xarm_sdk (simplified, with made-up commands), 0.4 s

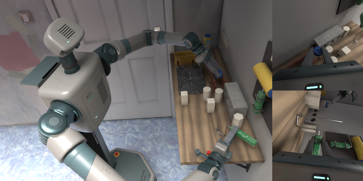R 741 106 100, 41 91 0, 0 0 100, 29. L 651 463 161, 66 -14 -74, -21 -98 0, 35. Base. Camera 616 -579 997, -33 66 -67, 94 30 -16
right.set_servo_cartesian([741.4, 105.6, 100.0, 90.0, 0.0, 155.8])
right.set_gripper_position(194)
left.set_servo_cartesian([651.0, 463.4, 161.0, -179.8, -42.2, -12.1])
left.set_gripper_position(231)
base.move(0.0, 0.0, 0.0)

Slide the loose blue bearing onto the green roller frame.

right.set_servo_cartesian([741.2, 105.7, 100.4, 89.9, 0.1, 155.9])
right.set_gripper_position(129)
left.set_servo_cartesian([657.3, 338.8, 187.7, -180.5, -42.4, -32.9])
left.set_gripper_position(206)
base.move(-0.1, 0.2, 0.0)
